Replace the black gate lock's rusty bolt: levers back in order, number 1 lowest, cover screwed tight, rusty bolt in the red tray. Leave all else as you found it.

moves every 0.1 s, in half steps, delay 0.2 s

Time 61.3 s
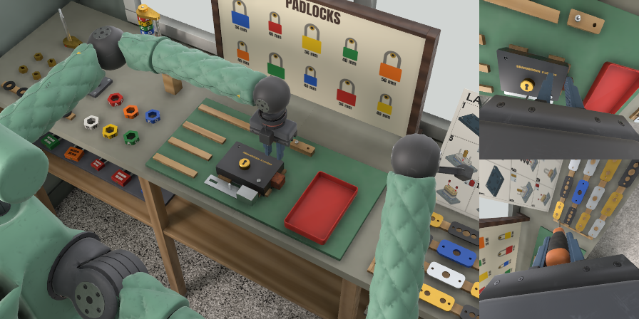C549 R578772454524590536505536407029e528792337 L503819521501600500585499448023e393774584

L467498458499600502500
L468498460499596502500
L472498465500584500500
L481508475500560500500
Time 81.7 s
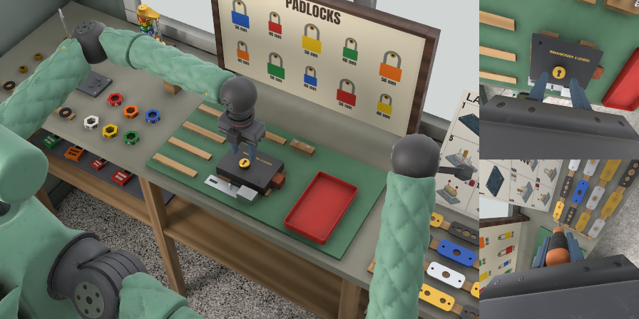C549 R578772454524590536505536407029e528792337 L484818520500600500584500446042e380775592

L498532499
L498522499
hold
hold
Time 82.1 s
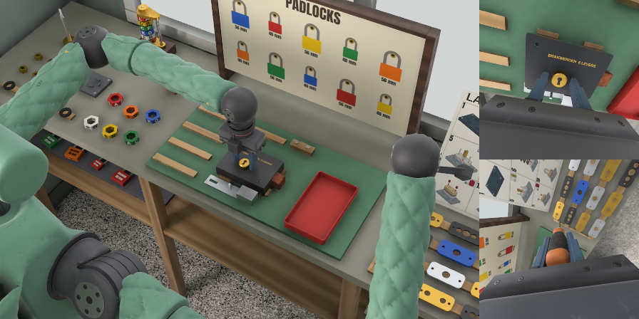C549 R578772454524590536505536407029e528792337 L483826520500600500584500446042e380780593

L497498501500500500460
L497498501500500500460
L498498499500500500460
L498496499500500500490
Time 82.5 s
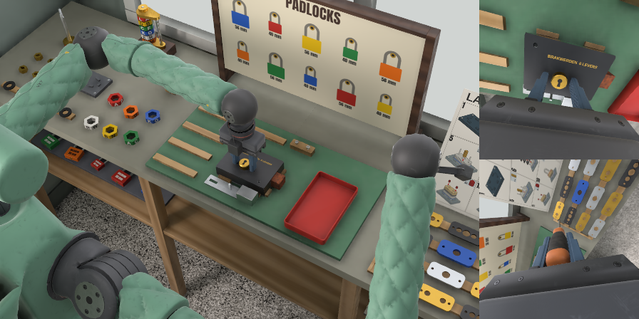C549 R578772454524590536505536407029e528793337 L483827520500600500584500446032e380781593

L498496499500500500490
L498496499500500500490
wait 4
L496486498
L496472500
L492458503
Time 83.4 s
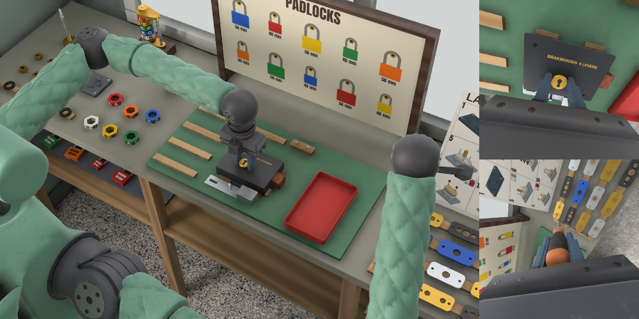C549 R578772454524590536505536407029e528793337 L484827520500600500584500446029e380781593

L485452508
L464466525
L444482544
L432494554
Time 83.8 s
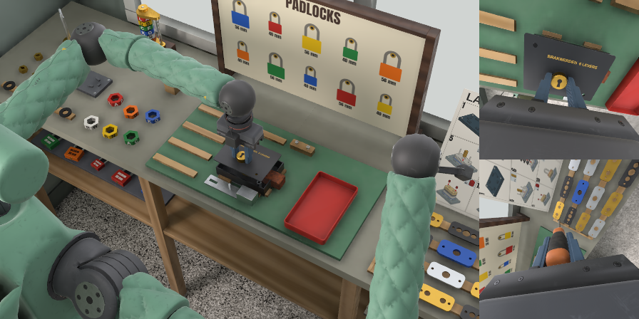C549 R578772454524590536505536407029e528793337 L481819522500600500584500446029e379777593

L430496553
L429496551
L431494551
L431494551
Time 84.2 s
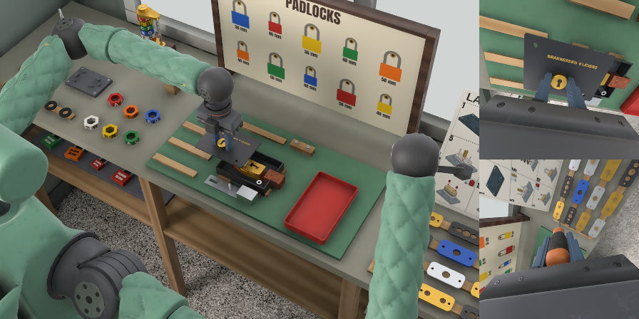C549 R578772455524590536505536407029e528792337 L468819533500600500584500446029e364778601

L430496553
L434500551
L441508545
L461526530
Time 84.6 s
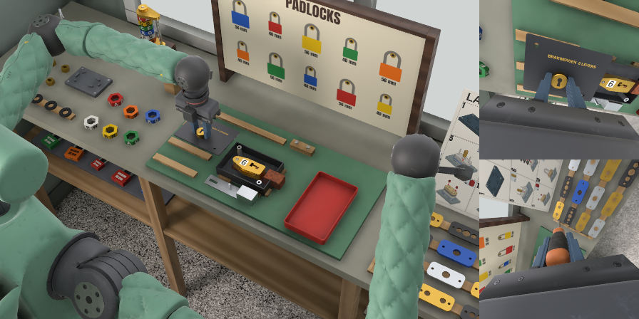C549 R578772454524590536505536407029e528793337 L453819545500600500584500446029e347780607

L481542513e480524506
L494544504
L498534499
L498524499
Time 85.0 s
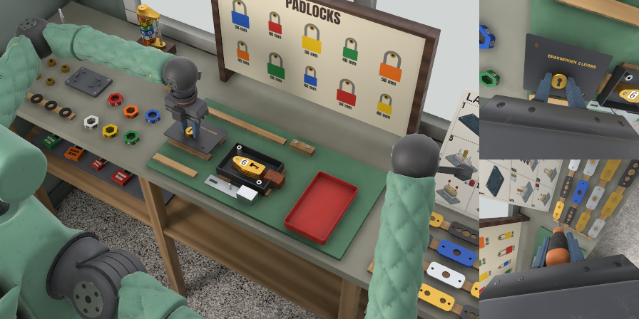C549 R578772454524590536505536407029e528793337 L446827550500600500584500446029e336784609

L498512499
L496504498
L496500498
hold
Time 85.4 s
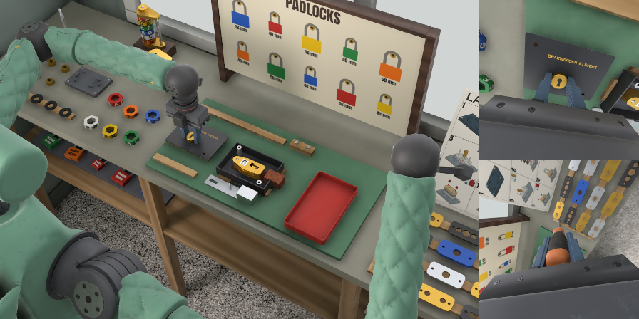C549 R578772454524590536505536407029e528793337 L446832550500600500584500446029e335787609

hold
L498502499500500500515
hold
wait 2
L496494498
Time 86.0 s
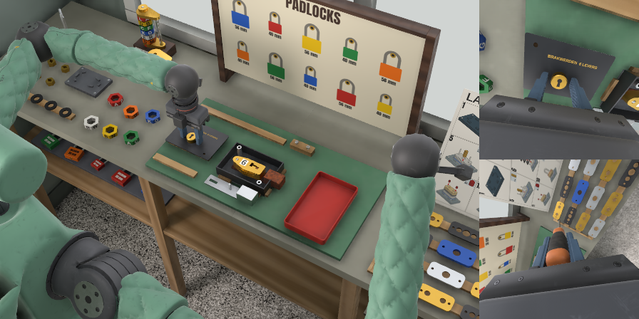C549 R578772454524590536505536407029e528793337 L446832550500600500584500446044e335787609

L496480498
L498466499
L504454495500500500503
L515450487500500500513
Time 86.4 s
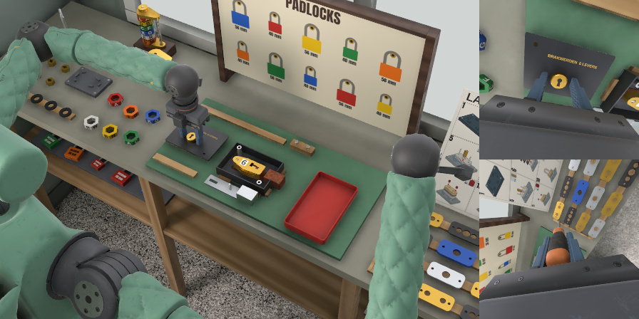C549 R578772454524590536505536407029e528793337 L446831550500600500584500446044e335786609

L541460471
L564476453500500500512
L576488443
L581490441500500500512e601490468
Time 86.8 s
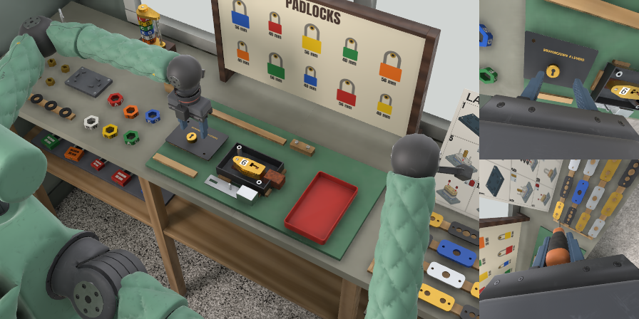C549 R578772454524590536505536407029e528793337 L451822547500600500584500446057e342781608

L578492442
L579490440499500497510
L574492447
L568492450501500498504
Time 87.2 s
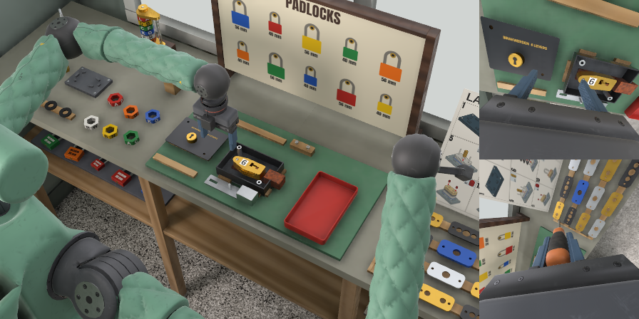C549 R578772454524590536505536407029e528793337 L469820534499600500584501446081e363779601

L548494463
L533494473
L515496487
hold
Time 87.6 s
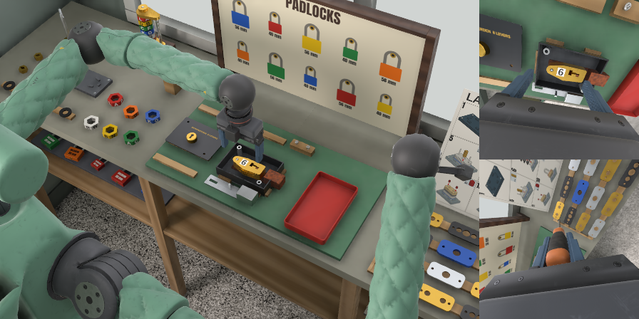C549 R578772454524590536505536407029e528793337 L483819524499600500584501446095e378777594

hold
hold
hold
hold
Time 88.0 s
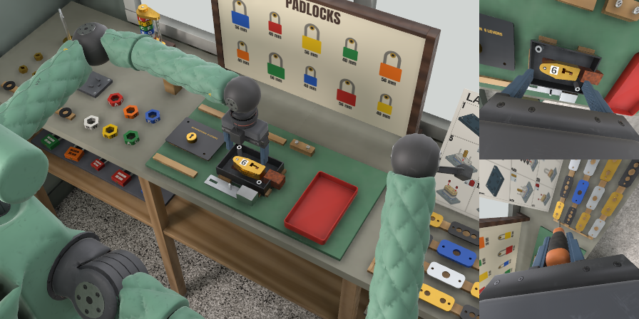C549 R578772454524590536505536407029e528792337 L485819522500600500584500446095e381777592

hold
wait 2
L497514501
L497530501
L497536501
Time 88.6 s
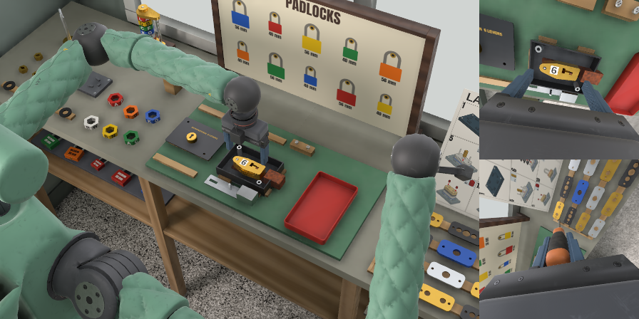C549 R578772454524590536505536407029e528793337 L485819522500600500584500446095e381777592

L496528500
L496520498
L498514499
L498512499
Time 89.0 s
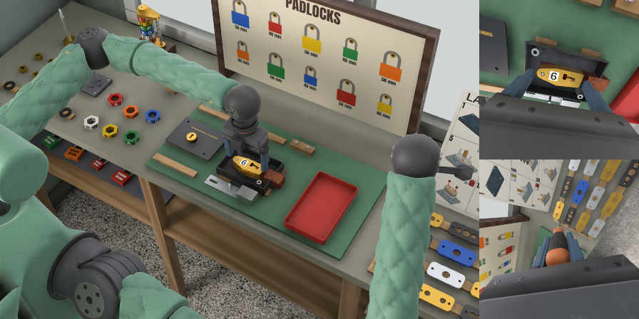C549 R578772454524590536505536407029e528792337 L485827523500600500584500446095e380781593

L498510499
hold
hold
hold
